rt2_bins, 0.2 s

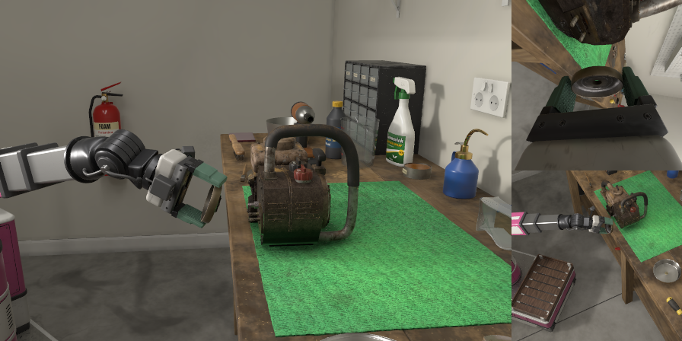R 795 168 113, 83 39 -40, 37 15 92, 75. Camera 1349 -370 387, -61 74 -28, 77 64 0

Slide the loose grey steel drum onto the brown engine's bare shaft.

0 115 142 130 156 127 119 79
